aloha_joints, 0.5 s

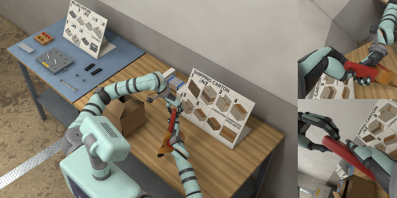R joints 38 19 -46 95 26 -5 127, 474 116 314, -8 94 34, 97 14 -17, 0, tips 54 81 66, 19 53 79, 4 45 71. L joints 74 45 -41 94 117 -95 23, 496 74 368, 0 0 -100, -42 91 0, 16, tips 13 -24 104, 14 -53 105, 4 -52 105. Torso joints 372. Base. Camera -330 -650 1643, 46 50 -73, 70 -71 -5
[1.285, 0.791, -0.710, 1.633, 2.037, -1.656, 0.395, 0.20, 0.013, -0.024, 0.104, 0.014, -0.053, 0.105, 0.004, -0.052, 0.105, 0.671, 0.327, -0.810, 1.665, 0.447, -0.086, 2.222, 0.00, 0.054, 0.081, 0.066, 0.019, 0.053, 0.079, 0.004, 0.045, 0.071, 0.372, 0.000, 0.000, 0.000]

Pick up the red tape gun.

[1.284, 0.792, -0.708, 1.635, 2.037, -1.653, 0.396, 0.22, 0.013, -0.023, 0.104, 0.014, -0.054, 0.105, 0.003, -0.054, 0.105, 0.668, 0.324, -0.807, 1.669, 0.446, -0.095, 2.221, 0.00, 0.054, 0.080, 0.067, 0.018, 0.046, 0.072, 0.004, 0.043, 0.065, 0.372, 0.000, 0.000, 0.000]
